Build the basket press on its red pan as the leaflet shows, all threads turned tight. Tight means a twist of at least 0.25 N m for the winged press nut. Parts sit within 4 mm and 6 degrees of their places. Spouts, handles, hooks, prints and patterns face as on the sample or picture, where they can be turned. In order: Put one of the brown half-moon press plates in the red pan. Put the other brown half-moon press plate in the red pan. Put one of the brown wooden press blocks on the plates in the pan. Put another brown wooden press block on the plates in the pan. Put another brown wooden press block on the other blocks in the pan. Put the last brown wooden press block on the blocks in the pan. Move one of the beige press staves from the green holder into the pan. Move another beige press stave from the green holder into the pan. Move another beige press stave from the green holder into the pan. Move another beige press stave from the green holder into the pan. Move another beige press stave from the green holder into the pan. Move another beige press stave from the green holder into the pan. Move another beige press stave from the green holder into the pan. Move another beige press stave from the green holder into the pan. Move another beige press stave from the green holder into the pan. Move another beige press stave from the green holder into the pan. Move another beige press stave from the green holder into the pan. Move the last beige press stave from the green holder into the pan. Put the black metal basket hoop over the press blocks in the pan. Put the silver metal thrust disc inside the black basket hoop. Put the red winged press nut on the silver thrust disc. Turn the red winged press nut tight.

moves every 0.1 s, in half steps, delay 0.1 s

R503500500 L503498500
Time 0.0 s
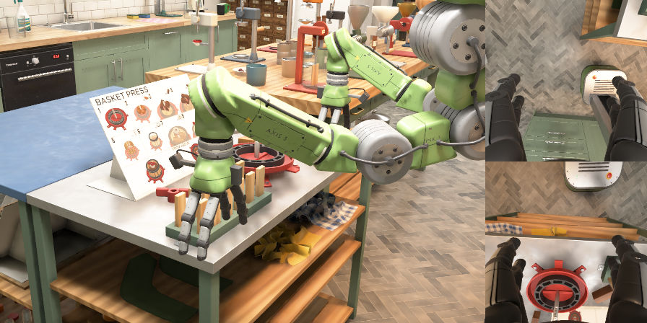C521 R567613608500600500454500411126t518426647i518574647m482574647r482426647e629578571 L493613464500600500546500589126t518574647i518426647m482426647r482574647e565577475

B500498502
B499493506
B498486511
B497479517
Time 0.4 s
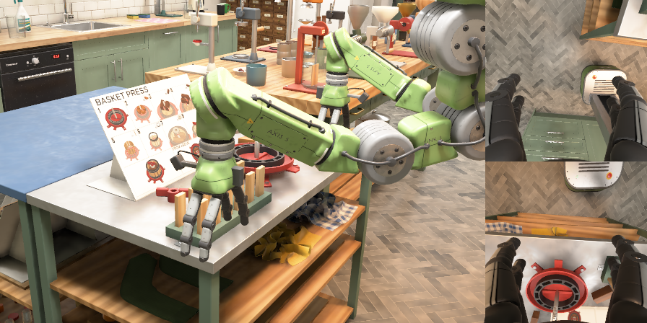C521 R567613608500600500455500410126t518426647i518574647m482574647r482426647e630578573 L495614464500600500545500590126t518574647i518426647m482426647r482574647e567576476

B496472523
B495465528
B494459532
B494454537
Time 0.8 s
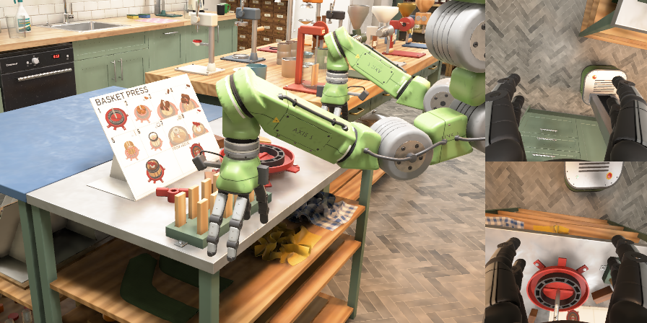C521 R568613616500600500463500407126t518426647i518574647m482574647r482426647e633578585 L508613465500600500537500593126t518574647i518426647m482426647r482574647e579576483

B493449542
B493444546
B493440548
B493437551
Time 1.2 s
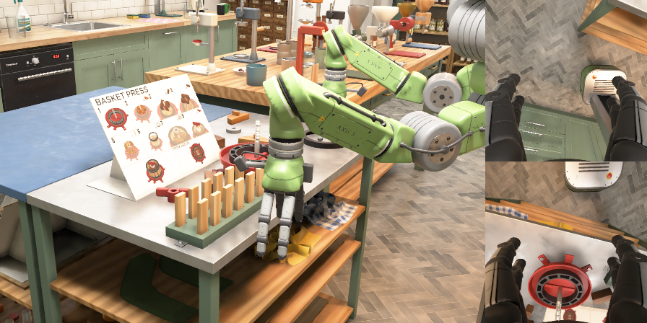C521 R568613624500600500474500403126t518426647i518574647m482574647r482426647e636578599 L526614468500600500526500597126t518574647i518426647m482426647r482574647e592576492

B492434553
B492432556
B492431556
B492431556
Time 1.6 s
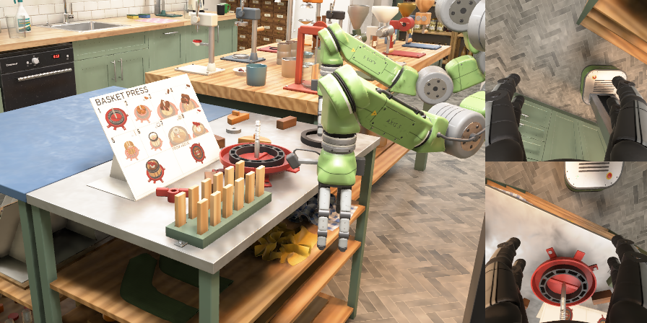C521 R567613637500600500490500401126t518426647i518574647m482574647r482426647e637578622 L550613476500600500510500599126t518574647i518426647m482426647r482574647e611576510

B492431556
B493432556
B493434554
B493436552
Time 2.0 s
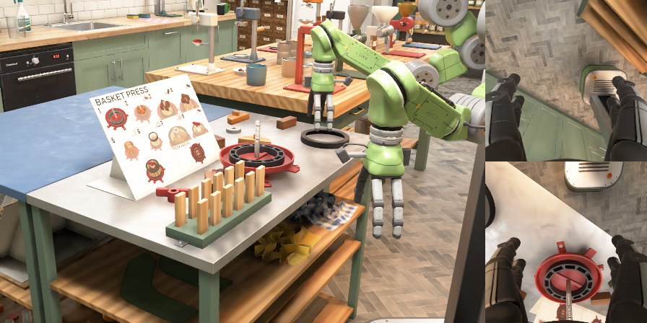C521 R562613651500600500509500400126t518426647i518574647m482574647r482426647e633578653 L576613490500600500491500600126t518574647i518426647m482426647r482574647e631576537

B492439549
B493442547
B493447543
B494453539
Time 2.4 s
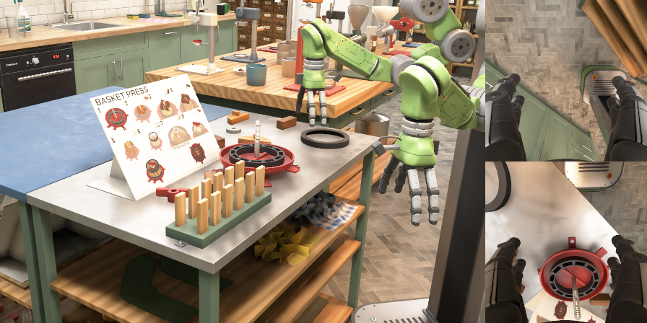C521 R556613662500600500523500403126t518426647i518574647m482574647r482426647e627578673 L593613504500600500477500597126t518574647i518426647m482426647r482574647e641576558

B494458534
B495464529
B496470524
B497477519
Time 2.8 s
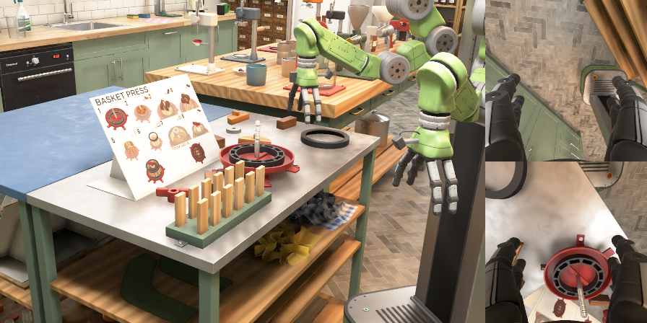C521 R552613668500600500531500405126t518426647i518574647m482574647r482426647e622578685 L603613514500600500469500595126t518574647i518426647m482426647r482574647e646576572

R502498496 B498484514
B498491508
hold
hold
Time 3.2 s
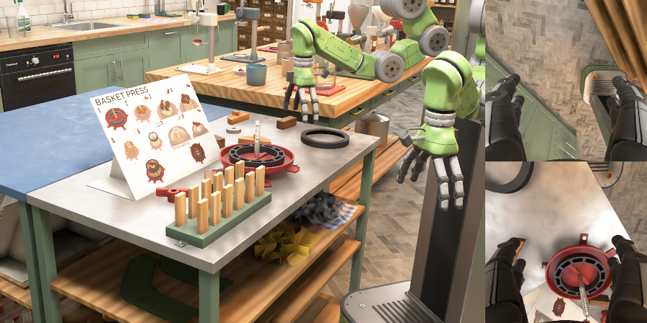C521 R551613669500600500534500406126t518426647i518574647m482574647r482426647e620578689 L606613517500600500466500594126t518574647i518426647m482426647r482574647e647576576

hold
hold
hold
hold
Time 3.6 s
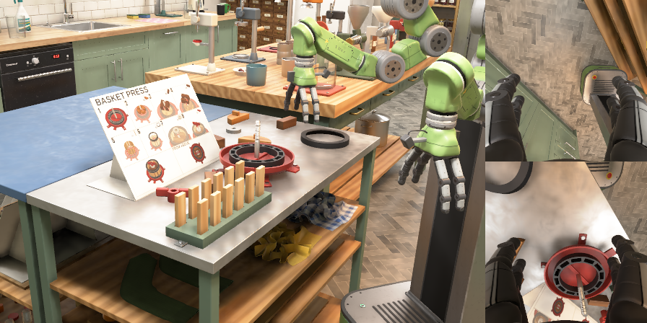C521 R551613668500600500534500406126t518426647i518574647m482574647r482426647e620578689 L606613516500600500466500594126t518574647i518426647m482426647r482574647e647576576

R502502504 L502500504
R502512502e500514500 L502512502e500514500
R502528500e498530500 L502530500e500530500
R502544500e500544500 L502544500e500544500
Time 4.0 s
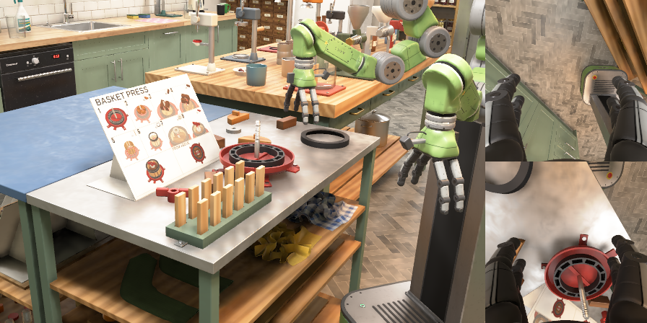C521 R551616669500600500534500406126t518426647i518574647m482574647r482426647e620582689 L606617517500600500466500594126t518574647i518426647m482426647r482574647e647580576

R500552500e500550500 L500550500e500550500
R500550500e500550500 L500548502e500550500
R502546502e500548500 L502546502e500548500
R502542502e500544500 L502540502e500544500
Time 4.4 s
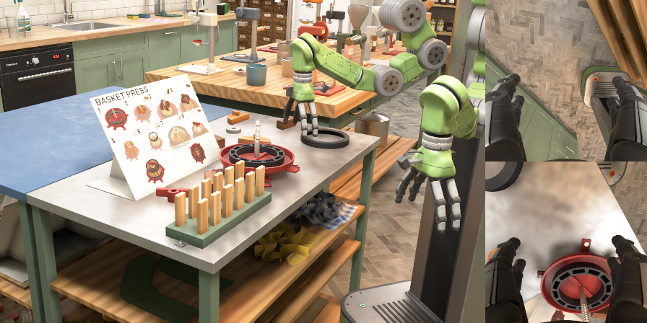C521 R551626668500600500534500406126t518426647i518574647m482574647r482426647e620590689 L606626517500600500466500594126t518574647i518426647m482426647r482574647e647588576

R502534502e500536500 L502532502e500536498
R502516502e498520498 L502516500e498520498
Re498508498 Le498508498
hold
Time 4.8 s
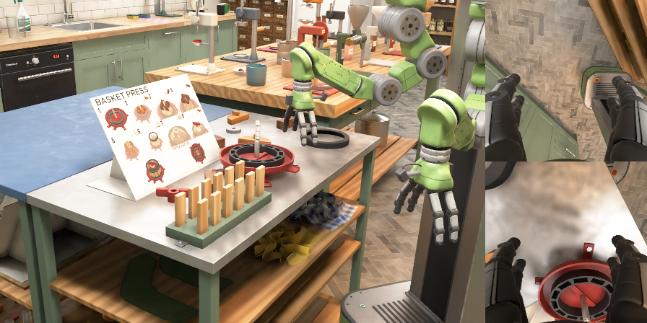C521 R551632669500600500534500406126t518426647i518574647m482574647r482426647e620597689 L606632517500600500466500594126t518574647i518426647m482426647r482574647e647595576

hold
R491504515500492500500t500501500i500499500m500499500r500501500
R477506530500482500500t500507500i500494500m500494500r500506500
R464508547502474500500t500512500i500488500m500488500r500512500
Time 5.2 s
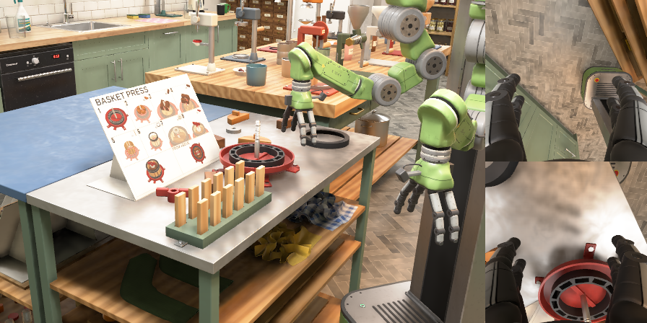C521 R549633672500600500540500408126t518428647i518572647m482572647r482428647e618597689 L606632517500600500466500594126t518574647i518426647m482426647r482574647e647595576

R455510556502468502500t500511500i500489500m500489500r500511500
R452510562502466502500t500509499i500489499m500489499r500510499
R454508566502464502500t500506500i500489500m500489500r500511500
R458506567502464502500t500505500i500489500m500489500r500511500
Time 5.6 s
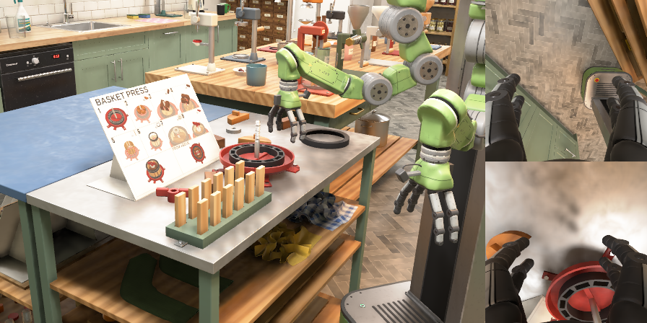C521 R538635684500600501561501421099t518442647i518557647m482557647r482443647e611597690 L606632517500600500466500594126t518574647i518426647m482426647r482574647e647595576

R460504567502464502500t500505500i500488500m500488500r500512500
R462502567504464502500t500507500i500489500m500489500r500511500
R464500567504464502500t500508500i500489500m500489500r500511500
R466498565502464502500t500508500i500488500m500488500r500512500
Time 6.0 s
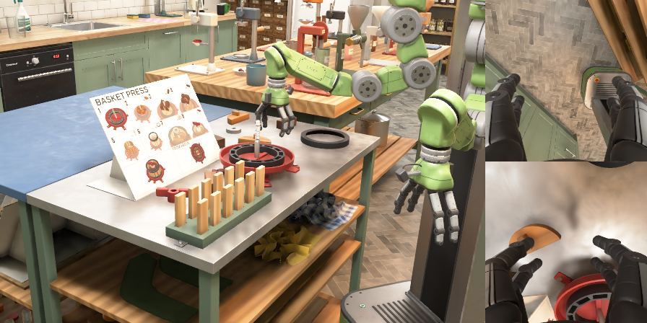C521 R530636699499600502580502440078t518450647i518543647m482543647r482456647e604595693 L606632517500600500466500594126t518574647i518426647m482426647r482574647e647595576

R468498567502464500500t500509500i500488500m500488500r500512500
R470498568504464500500t500509500i500488500m500488500r500512500
R470498566502464500500t500509500i500488500m500488500r500512500
R472498566502466500500t500511500i500488500m500488500r500512500
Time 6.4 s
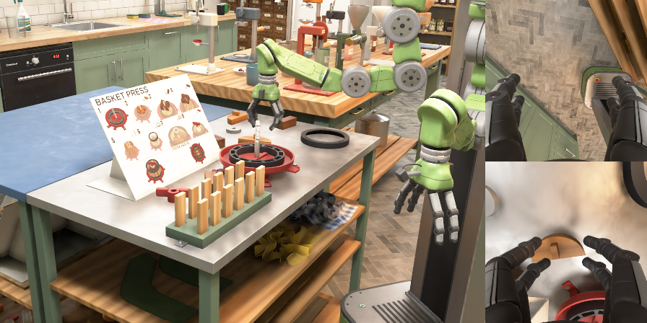C521 R523636713499600503593502465053t518461647i518529647m482529647r482470647e597592697 L606632517500600500466500594126t518574647i518426647m482426647r482574647e647596576

R474496566504466500500t500512500i500494500m500494500r500506500
R474496568504464502500t500512500i500494500m500494500r500506500
R474496566502464502500t500512500
R474498566504464500500t500508498i500485496m500485496r500515496
